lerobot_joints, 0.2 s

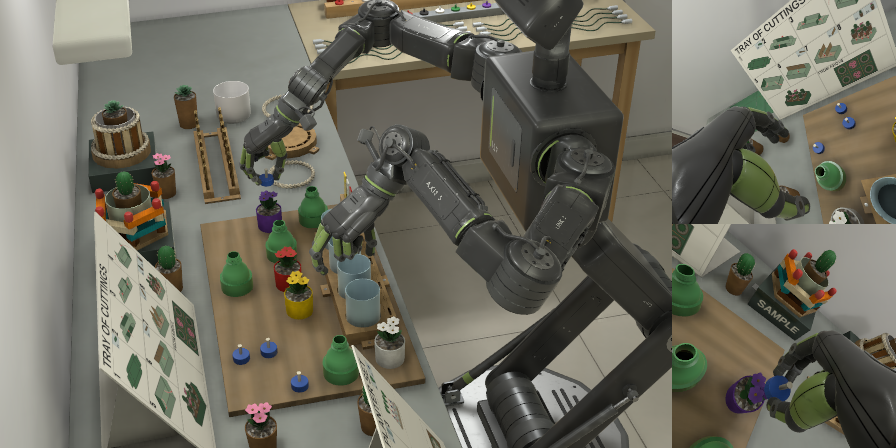R joints 95 57 -97 107 -119 64 -122, 538 -248 141, 0 0 -100, 100 0 0, 23, tips 15 27 124, 24 65 125, 5 65 125, -10 42 56, -22 42 51. L joints 96 54 -73 122 67 -100 75, 461 223 264, 0 0 -100, -97 -25 0, 76, tips 15 -1 124, 24 -92 126, 7 -92 125, -10 -40 66, -22 -39 59. Torso joints 385. Base. Camera 707 1524 1301, -14 -80 -59, -98 20 -4
{"right_j1.pos": 95.0, "right_j2.pos": 57.0, "right_j3.pos": -97.3, "right_j4.pos": 107.4, "right_j5.pos": -119.4, "right_j6.pos": 64.2, "right_j7.pos": -121.7, "right_grip.pos": 24, "right_thumb_x.pos": 15.3, "right_thumb_y.pos": 26.6, "right_thumb_z.pos": 124.0, "right_index_x.pos": 23.6, "right_index_y.pos": 65.1, "right_index_z.pos": 125.0, "right_middle_x.pos": 5.5, "right_middle_y.pos": 65.1, "right_middle_z.pos": 124.8, "right_ring_x.pos": -10.3, "right_ring_y.pos": 41.6, "right_ring_z.pos": 56.3, "right_little_x.pos": -21.9, "right_little_y.pos": 41.8, "right_little_z.pos": 50.8, "left_j1.pos": 96.2, "left_j2.pos": 54.5, "left_j3.pos": -72.9, "left_j4.pos": 121.5, "left_j5.pos": 67.3, "left_j6.pos": -100.1, "left_j7.pos": 75.4, "left_grip.pos": 79, "left_thumb_x.pos": 14.5, "left_thumb_y.pos": -1.1, "left_thumb_z.pos": 124.2, "left_index_x.pos": 23.8, "left_index_y.pos": -91.7, "left_index_z.pos": 125.7, "left_middle_x.pos": 6.5, "left_middle_y.pos": -92.2, "left_middle_z.pos": 125.0, "left_ring_x.pos": -10.1, "left_ring_y.pos": -40.4, "left_ring_z.pos": 65.9, "left_little_x.pos": -21.6, "left_little_y.pos": -39.1, "left_little_z.pos": 59.2, "t1.pos": 384.9, "forward.pos": 0.0, "left.pos": 0.0, "turn_left.pos": 0.0}

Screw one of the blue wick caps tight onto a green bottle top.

{"right_j1.pos": 94.2, "right_j2.pos": 64.0, "right_j3.pos": -97.2, "right_j4.pos": 118.0, "right_j5.pos": -119.3, "right_j6.pos": 62.0, "right_j7.pos": -125.5, "right_grip.pos": 9, "right_thumb_x.pos": 17.1, "right_thumb_y.pos": 50.0, "right_thumb_z.pos": 116.5, "right_index_x.pos": 21.8, "right_index_y.pos": 52.9, "right_index_z.pos": 121.3, "right_middle_x.pos": 5.3, "right_middle_y.pos": 53.7, "right_middle_z.pos": 120.1, "right_ring_x.pos": -10.4, "right_ring_y.pos": 42.6, "right_ring_z.pos": 55.9, "right_little_x.pos": -21.5, "right_little_y.pos": 41.4, "right_little_z.pos": 51.2, "left_j1.pos": 96.2, "left_j2.pos": 54.4, "left_j3.pos": -72.9, "left_j4.pos": 121.5, "left_j5.pos": 67.3, "left_j6.pos": -100.1, "left_j7.pos": 75.4, "left_grip.pos": 79, "left_thumb_x.pos": 14.7, "left_thumb_y.pos": -0.4, "left_thumb_z.pos": 124.2, "left_index_x.pos": 23.8, "left_index_y.pos": -92.2, "left_index_z.pos": 125.7, "left_middle_x.pos": 6.5, "left_middle_y.pos": -93.1, "left_middle_z.pos": 124.9, "left_ring_x.pos": -10.1, "left_ring_y.pos": -40.3, "left_ring_z.pos": 65.5, "left_little_x.pos": -21.4, "left_little_y.pos": -39.0, "left_little_z.pos": 59.2, "t1.pos": 384.9, "forward.pos": 0.0, "left.pos": 0.0, "turn_left.pos": 0.0}
